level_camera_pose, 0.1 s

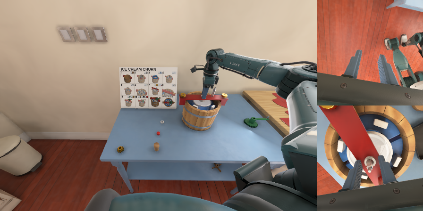R 259 357 541, 1 100 -1, 28 0 96, 34. L -444 228 114, 0 100 0, 100 0 -5, 34. Base. Head -23 39. Camera 558, 0 63 78, 100 0 0
R565589385501600499528500596034 L389557279500600500600500495034 B500500500 E500500

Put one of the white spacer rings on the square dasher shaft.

R563585385
